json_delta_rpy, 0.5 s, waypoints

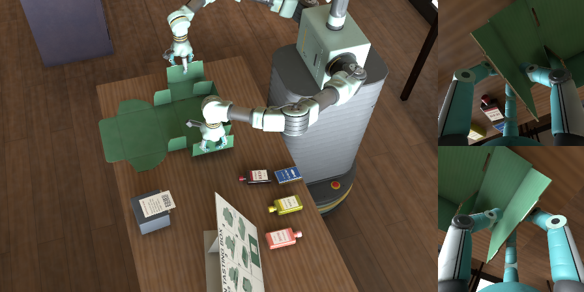R 595 -211 103, 0 10 -99, 1 -99 -10, 28, tips 0 -22 147, 19 11 146, -19 12 146. L 592 225 97, 0 -10 -99, 1 -99 10, 28, tips 0 23 146, 19 -11 146, -19 -11 146. Base. Camera 906 1322 1586, -18 -58 -80, -96 29 1

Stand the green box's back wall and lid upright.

{"right": {"position": {"x": 0.1, "y": -3.8, "z": 44.6}, "thumb": {"thumb_x": 0.0, "thumb_y": 0.2, "thumb_z": 0.1}, "index": {"index_x": 0.0, "index_y": 0.6, "index_z": -0.5}, "middle": {"middle_x": -0.4, "middle_y": 0.1, "middle_z": 0.0}}, "left": {"position": {"x": 0.0, "y": 4.0, "z": 49.9}, "rotation": {"roll": 0.0, "pitch": 0.2, "yaw": -0.1}, "thumb": {"thumb_x": 0.0, "thumb_y": 0.1, "thumb_z": -0.3}, "index": {"index_x": 0.5, "index_y": 0.0, "index_z": 0.0}, "middle": {"middle_x": -0.1, "middle_y": -0.3, "middle_z": 0.3}}, "base": {"forward": -0.4, "left": 0.0, "turn_left": 0.0}}
